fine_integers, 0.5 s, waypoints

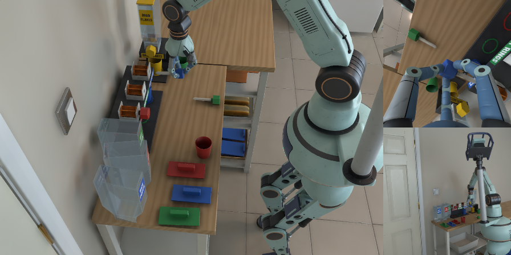R 466 -164 985, -1 2 -100, 100 0 -1, 26, tips 0 -15 144, 22 10 146, -21 9 146. Base. Camera 317 843 1878, 7 -64 -76, -99 -10 -1
46604,-16400,98470,-22102,-22104,-107,2601,0,-1527,14427,2217,983,14640,-2149,946,14636,0,0,0

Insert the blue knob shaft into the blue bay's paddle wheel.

50192,-16436,98379,-22280,-22665,-857,1098,0,-264,13772,-483,-17,13240,551,47,13236,-14,9,1
